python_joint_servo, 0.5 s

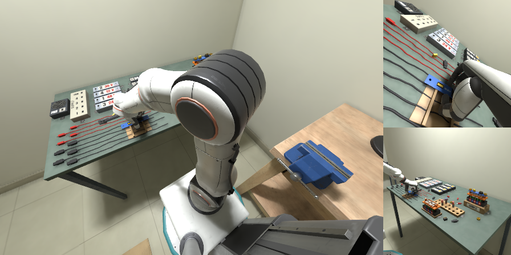R joints -19 0 127 -52 27 55, 574 135 2, 3 -2 -100, 99 -10 3, 14, tips 24 41 154, 25 90 156, 9 62 100, -14 57 90, -30 56 81. Torso joints 351. Base. Camera 3 117 588, 50 -32 -80, -54 -84 0
arm.servo_j([-0.340, 0.007, 2.209, -0.901, 0.470, 0.964])
arm.gripper.move(0.014)
arm.move_thumb(0.024, 0.041, 0.154)
arm.move_index(0.025, 0.090, 0.156)
arm.move_middle(0.009, 0.062, 0.100)
arm.move_ring(-0.014, 0.057, 0.090)
arm.move_little(-0.030, 0.056, 0.081)
torso.move(0.351)
base.move(0.000, 0.000, 0.000)

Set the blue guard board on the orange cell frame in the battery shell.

arm.servo_j([-0.255, -0.102, 2.211, -0.692, 0.517, 0.657])
arm.gripper.move(0.000)
arm.move_thumb(0.025, 0.046, 0.153)
arm.move_index(0.025, 0.084, 0.155)
arm.move_middle(0.009, 0.062, 0.092)
arm.move_ring(-0.015, 0.058, 0.082)
arm.move_little(-0.030, 0.058, 0.074)
